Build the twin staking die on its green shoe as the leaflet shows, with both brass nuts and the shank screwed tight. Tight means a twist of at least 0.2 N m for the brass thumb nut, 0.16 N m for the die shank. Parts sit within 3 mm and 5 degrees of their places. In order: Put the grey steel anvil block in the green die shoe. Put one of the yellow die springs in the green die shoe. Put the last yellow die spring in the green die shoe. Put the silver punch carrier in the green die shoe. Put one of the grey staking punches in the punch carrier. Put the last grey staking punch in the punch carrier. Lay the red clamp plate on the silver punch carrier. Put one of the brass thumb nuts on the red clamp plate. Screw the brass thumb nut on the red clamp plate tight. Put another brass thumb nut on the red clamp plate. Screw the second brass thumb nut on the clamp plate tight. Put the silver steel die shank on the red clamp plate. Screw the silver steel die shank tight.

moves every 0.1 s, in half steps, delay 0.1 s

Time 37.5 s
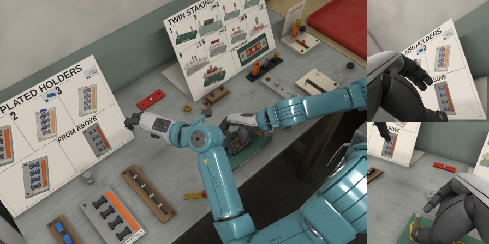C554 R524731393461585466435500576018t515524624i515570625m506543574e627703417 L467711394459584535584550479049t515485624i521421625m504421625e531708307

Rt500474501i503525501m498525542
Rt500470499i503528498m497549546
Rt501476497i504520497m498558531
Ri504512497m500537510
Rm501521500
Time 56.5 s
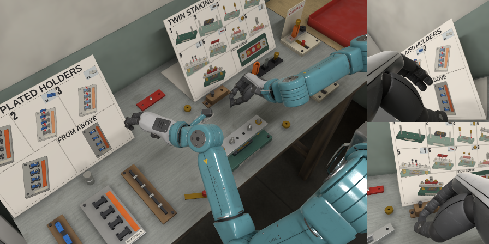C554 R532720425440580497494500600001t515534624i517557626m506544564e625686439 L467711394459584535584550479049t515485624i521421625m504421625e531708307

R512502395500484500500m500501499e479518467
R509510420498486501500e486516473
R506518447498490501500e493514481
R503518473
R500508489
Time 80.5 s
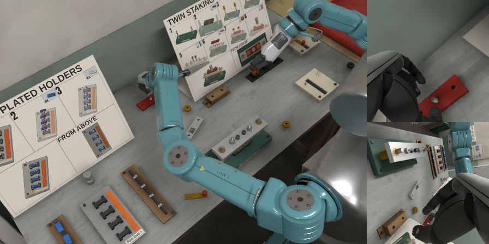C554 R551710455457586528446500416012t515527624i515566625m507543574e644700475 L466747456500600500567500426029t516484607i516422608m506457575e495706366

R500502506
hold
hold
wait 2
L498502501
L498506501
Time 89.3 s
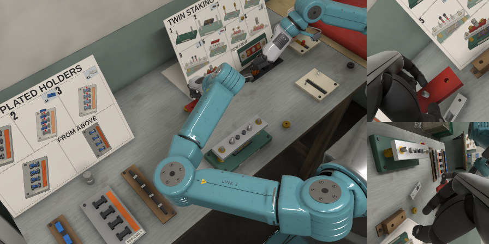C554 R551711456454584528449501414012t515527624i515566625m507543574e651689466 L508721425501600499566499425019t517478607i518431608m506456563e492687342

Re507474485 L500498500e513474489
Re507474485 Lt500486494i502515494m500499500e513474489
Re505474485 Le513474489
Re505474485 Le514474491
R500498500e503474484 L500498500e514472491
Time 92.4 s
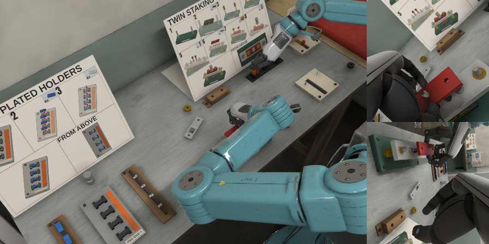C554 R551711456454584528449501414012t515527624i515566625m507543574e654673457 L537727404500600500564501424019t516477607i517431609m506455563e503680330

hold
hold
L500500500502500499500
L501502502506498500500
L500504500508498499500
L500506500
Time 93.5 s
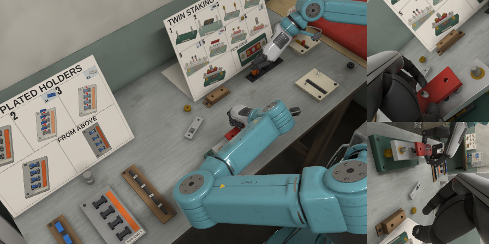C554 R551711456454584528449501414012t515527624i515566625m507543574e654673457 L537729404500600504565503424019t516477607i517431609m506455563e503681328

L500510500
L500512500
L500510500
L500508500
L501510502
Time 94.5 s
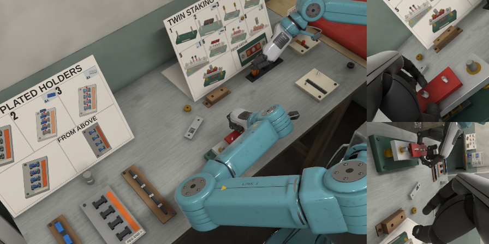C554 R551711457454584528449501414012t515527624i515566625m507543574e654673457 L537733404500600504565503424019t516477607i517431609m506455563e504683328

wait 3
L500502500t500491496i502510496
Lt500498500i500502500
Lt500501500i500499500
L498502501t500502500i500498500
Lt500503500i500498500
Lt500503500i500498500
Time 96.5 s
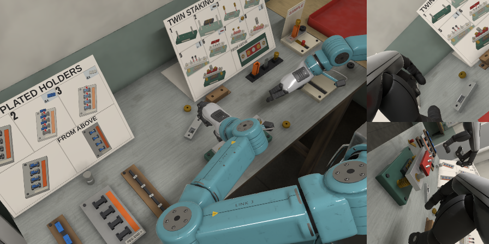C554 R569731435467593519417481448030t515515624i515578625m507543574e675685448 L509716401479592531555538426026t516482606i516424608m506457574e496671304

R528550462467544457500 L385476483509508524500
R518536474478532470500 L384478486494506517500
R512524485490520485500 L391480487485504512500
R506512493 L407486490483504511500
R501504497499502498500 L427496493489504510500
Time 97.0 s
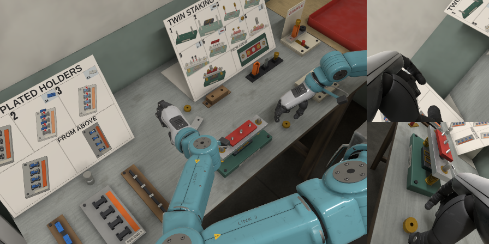C554 R577743426499600501402499482030t515515624i515578625m507543574e672693442 L479710396463585538540552424026t516482606i516424608m506457574e495660290

L451508495495504508500
L471512496498502507500
L489508498
hold
L500500500
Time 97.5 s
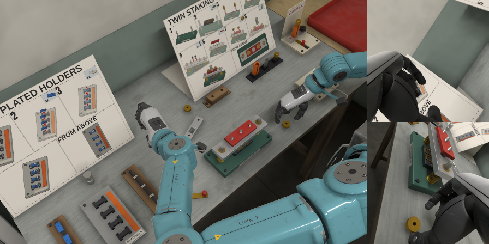C554 R577743425500600500402500482030t515515624i515578625m507543574e672693442 L467711395458584535534550420026t516482606i516424608m506457574e495659289

hold
hold
R502512499t500506500i500495500
R504524500
R504530500i500495500
R501528502t500504500i500495500
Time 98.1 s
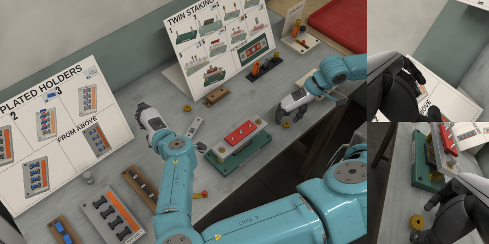C554 R578746425500600500402500482023t515520624i515574625m507543574e672694441 L467711395458584535534550420026t516482606i516424608m506457574e495659289

R500518500t500504500i500495500
Ri500495500
Rt500504500i500495500
R500500500t500504500i500495500
Rt500504500i500495500
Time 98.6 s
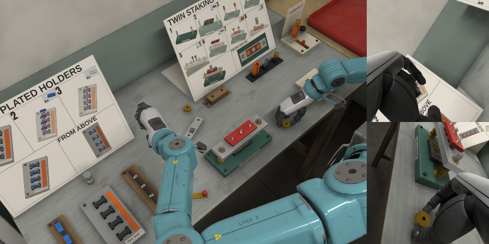C554 R578749425500600500402500482015t515525624i515567625m507543574e673695440 L467711395458584535534550421026t516482606i516424608m506457574e495659289

Rt500504500i500495500
Rt500504500i500499500
Rt500503499i500496499
Rt500507498i501492497m500500497
Rt501510497i502488496
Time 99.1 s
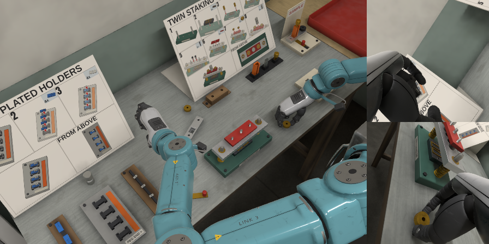C554 R578749425500600500402500482011t515528624i515564626m507543574e673695440 L467711395458584535534550421026t516482606i516424608m506457574e495659289

Ri502490497m500500497
R500488500m500500497
R500468500t501509498i501492498m500500497
R493442498498504501500t501505499i500495499m500500497
R482418492498508501500t501504499i500496499m500500497
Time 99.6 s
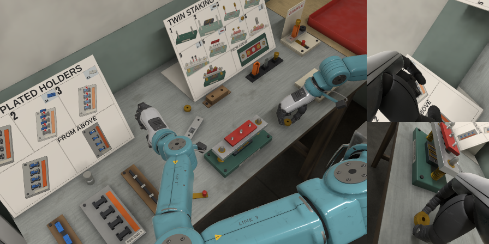C554 R578745425500600500402500483010t515528624i516563625m507544569e673694441 L467711395458584535534550420026t516482606i516424608m506457574e495659289

R461408482500512500500m500500497
R439410474499514498500
R416424463499516498500
R400444456500516500500
R402468455500518500500
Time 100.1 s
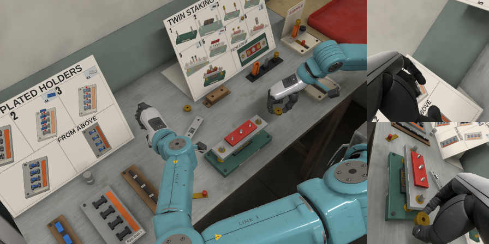C554 R563724419500600499400500495010t515528624i515563625m507544566e657694442 L467711395458584535534550420026t516482606i516424608m506457574e495659289

R413486460502518499500t501505499m500500501
R431498468503514501500t501506499i501494499m500501500
R453508477501510502500t501507498i501493498m500501499
R472508487501506502500t501508498i501492498m500501498
Ri501493498m500501498
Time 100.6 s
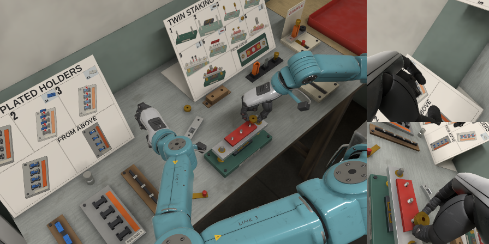C554 R545722410500600500400500508010t515528624i515563625m507544566e634696435 L467711395458584535534550420026t516482606i516424608m506457574e495659289

R497502499t501504499i501496499m500500499
Rm499499501
Ri500496499
Rm500500502
hold
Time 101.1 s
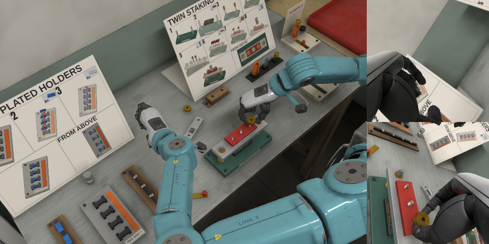C554 R544722410500600500400500508011t515528624i516563625m506544565e632696434 L467711395458584535534550421026t516482606i516424608m506457574e495659289

hold
hold
R500504500
R500506500
R500506500
R500506500
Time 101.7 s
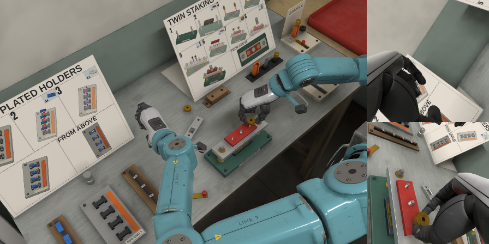C554 R544723410500600500400500508011t515528624i515563625m507544566e633697433 L467711395458584535534550420026t516482606i516424608m506457574e495659289

R500506500
R500506500
R500506500
R500506500
R500506500
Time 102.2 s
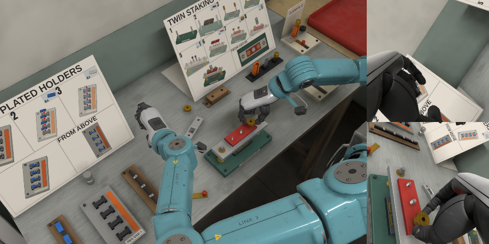C554 R544724410500600500400500508011t515528624i515563625m507544566e633697433 L467711395458584535534550420026t516482606i516424608m506457574e495659289

hold
R502502499
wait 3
Rm500500501
R500500500t500496500i500504500m500500502
Rt498495500i501505500m500500503
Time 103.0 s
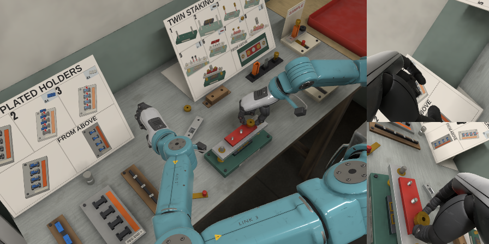C554 R544725410500600500400500508011t515528624i515564625m507544567e633697433 L467711395458584535534550421026t516482606i516424608m506457574e495659289

Rt493497500i507503500m500500503
Rt487501500i512498500m500500503
Rt485506500i514494500
Rt490508500i510493500m500500502
Rt498509500i503492499
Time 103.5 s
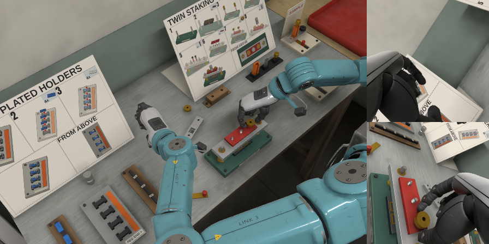C554 R544725410500600500400500508012t501527624i529564626m507544571e633697433 L467711395458584535534550420026t516482606i516424608m506457574e495659289

Rt505511499i496490498
Rt508511499i493489497m500500501
Rt509506500i495492498
Ri495493498
Rt509505499
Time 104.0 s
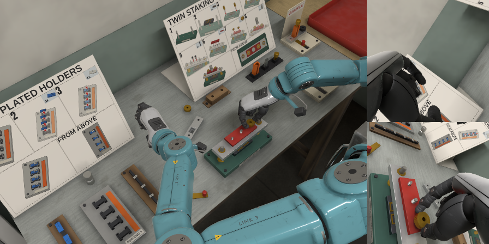C554 R544725410500600500400500508002t503534624i528558625m507544572e633697433 L467711395458584535534550421026t516482606i516424608m506457574e495659289

Rt509505498i494494497m500500501
Rt511505498i494494497
Rt511506498i493493497
Rt511508498i494492497
Rt510509497i495491497
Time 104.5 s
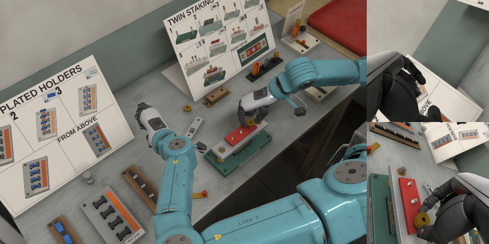C554 R544725410500600500400500508008t509529624i521562626m507544573e633697433 L467711395458584535534550421026t516482606i516424608m506457574e495659289

Rt509510497
Rt504499500i498502500
Rt501496500i499505500
Rt499495500i500505500
R500500500t495496500i504503500
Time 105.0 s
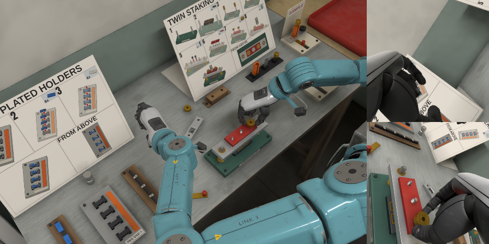C554 R544725410500600500400500508013t515526624i515566626m507544573e633697433 L467711395458584535534550420026t516482606i516424608m506457574e495659289

Rt489500500i510499500
Rt485505500i514495500
Rt487508500i513493500
Rt495509499i506492499
Rt503510499i499491498
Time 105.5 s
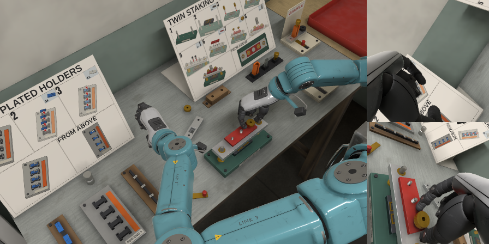C554 R544725410500600500400500508009t500529625i531562626m507544573e633697433 L467711395458584535534550420026t516482606i516424608m506457574e495659289

Rt508511499i494489497
Rt509507500i494492498
hold
Rt508504499i495494498
Rt509505498i495494497
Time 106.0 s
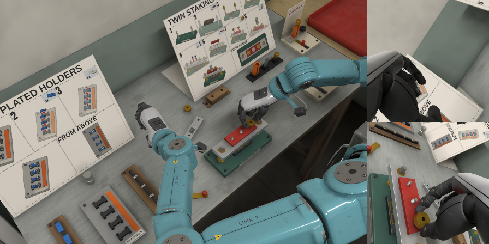C554 R544725410500600500400500508001t503534624i528558625m507544573e633697433 L467711395458584535534550421026t516482606i516424608m506457574e495659289

Rt510505498i494494497
Rt510506498i494494497
R500500500500502500500t510507498i494493497
Rt510508497i495492497
Ri496491497
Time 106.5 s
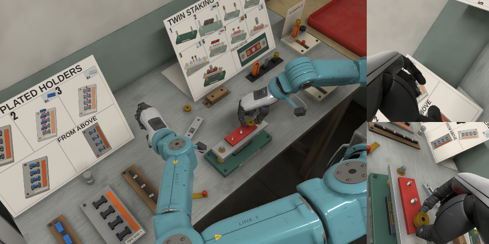C554 R544725410500600500400500508008t511530624i520561625m507544573e633697433 L467711395458584535534550420026t516482606i516424608m506457574e495659289

Rt504499500i496502500
Rt502496500i498504500
Rt501495500i499506500
Rt498496500i502504500
Rt492499500i508502500
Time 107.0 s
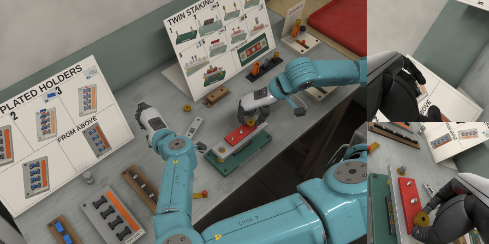C554 R544725410500600500400500509015t515525624i515566625m507544573e633698433 L467711395458584535534550421026t516482606i516424608m506457574e495659289

Rt487503500i513497500
Rt486507500i514493500
Rt491508500i508492500
Rt499509499i501491499
Rt506511499i495489498
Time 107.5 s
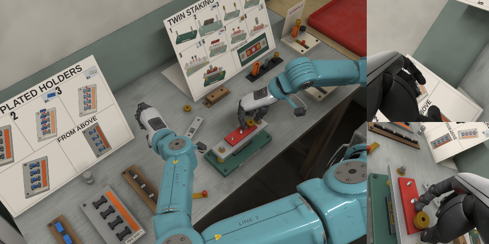C554 R544725410500600500400500509007t500530624i531561626m507544573e633698433 L467711395458584535534550421026t516482606i516424608m506457574e495659289

Rt508511499i493489497
Rt508505500i495493498
Rt508505499i495494497
Rt509505499i495495497
Rt510505498i495495497
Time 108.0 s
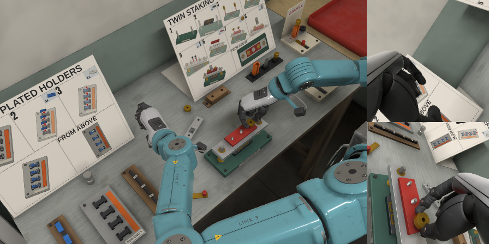C554 R544725410500600500400500509002t503534624i527558625m507544573e633698433 L467711395458584535534550421026t516482606i516424608m506457574e495659289

Rt510506498i494494497
Rt511506497i494493497
Rt510507497i494493497
Rt510509497i496492497
hold
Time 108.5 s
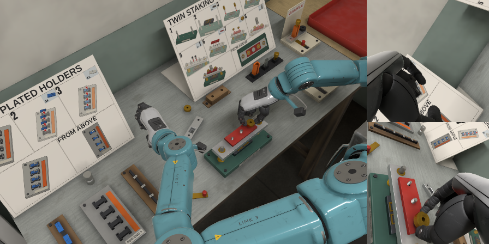C554 R544725410500600500400500509009t511529624i518562625m507544573e633698433 L467711395458584535534550420026t516482606i516424608m506457574e495659289

Rt503498500i498503500
Rt502495500i499506500
Rt500495500
R500500500t495497500i505503500
Rt488501500i511498500
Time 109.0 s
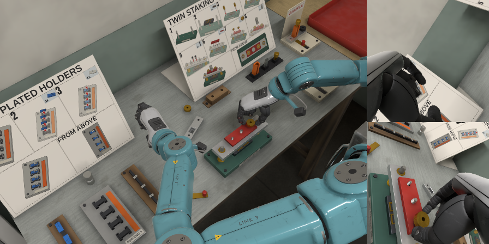C554 R544725410500600500400500509016t515524624i516567625m507544573e633698433 L467711395458584535534550421026t516482606i516424608m506457574e495659289

Rt485506500i514494500
Rt488508500i511492500
Rt496509500i504492500
Rt504510500i497490499
Rt508511499i494489497
